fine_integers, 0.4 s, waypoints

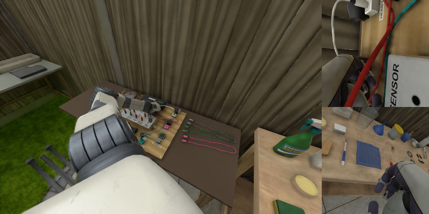R 392 -471 1202, 0 0 -100, 100 0 0, 6, tips 18 32 106, 18 62 108, 7 44 74, -10 40 66, -22 39 59. L 421 715 821, 4 54 -84, -99 15 5, 5, tips 18 -33 106, 18 -61 108, 6 -43 74, -10 -40 67, -22 -39 60. Base. Head 58 43. Camera 93 70 1557, 38 62 -69, 85 -52 0
39182,-47092,120191,-22220,-22194,78,646,1809,3152,10619,1824,6242,10785,659,4354,7386,-980,4029,6599,-2151,3948,5939,42083,71498,82061,-17323,20483,5649,493,1766,-3254,10649,1805,-6146,10787,622,-4348,7403,-1034,-3986,6695,-2171,-3888,5965,0,0,0,10195,7592

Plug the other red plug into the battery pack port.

39196,-47077,120166,-22219,-22192,80,672,1796,3134,10630,1822,6199,10742,659,4393,7362,-981,4024,6562,-2151,3946,5920,42006,71709,81835,-17329,20490,5662,475,1766,-3263,10678,1805,-6109,10781,617,-4363,7432,-953,-4005,6613,-2152,-3890,5974,-6,10,-1,10177,7593
